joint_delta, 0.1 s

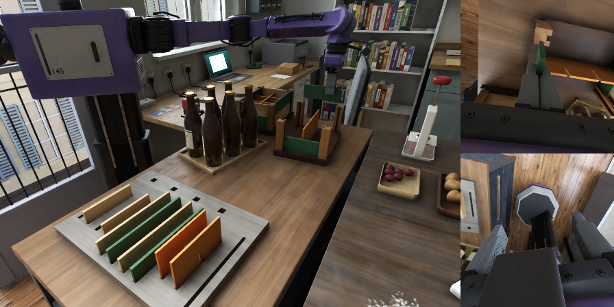R joints 156 53 56 108 -6 -125 111, 401 -240 413, 0 0 -100, -35 -94 0, 94. L joints 94 114 91 62 -56 -114 -142, 155 806 172, 0 0 -100, 80 -60 0, 6. Torso joints 837. Base. Camera 1026 356 446, -87 9 -48, 13 99 -4

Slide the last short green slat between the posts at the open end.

L505508486515492521496494
